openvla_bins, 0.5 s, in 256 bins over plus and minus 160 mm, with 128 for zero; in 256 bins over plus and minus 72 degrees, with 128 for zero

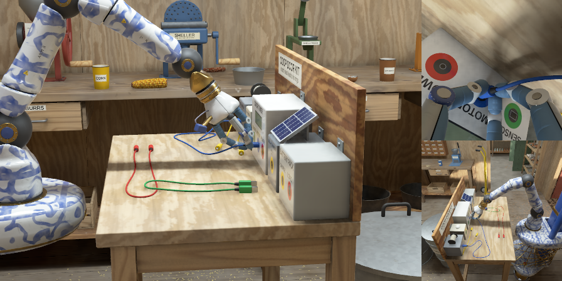R 91 7 1760, 59 77 24, -25 -11 96, 8, tips 0 -13 146, 7 8 145, -7 9 145. Base. Camera 474, -1 -97 -23

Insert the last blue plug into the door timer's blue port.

128 128 128 128 128 128 54 128 108 135 151 140 138 106 141 137 128 128 128
